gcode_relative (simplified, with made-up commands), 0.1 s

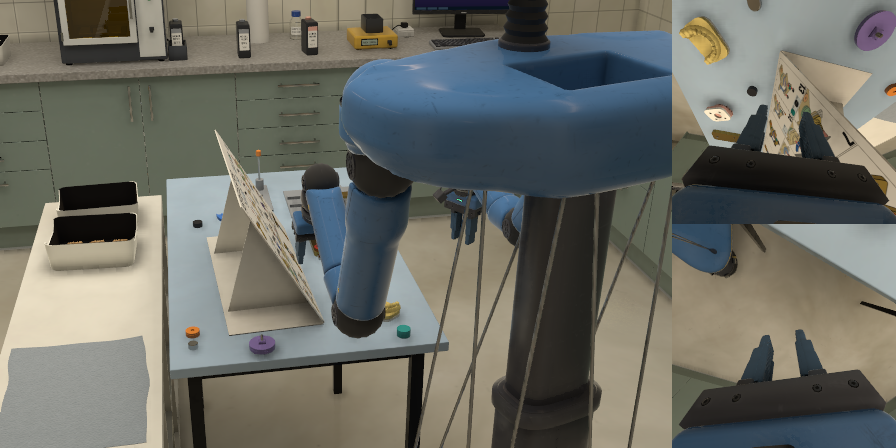R 600 -309 106, 0 0 -100, 94 34 0, 33. L 549 132 173, 34 -5 -94, 17 98 1, 46. Base. Camera -1047 835 1065, 82 -39 -42, -43 -90 0

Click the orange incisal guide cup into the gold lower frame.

T2 G91 G1 X-5.8 Y5.8 Z2.7 A0.1 B0.0 C-1.5 S45.7
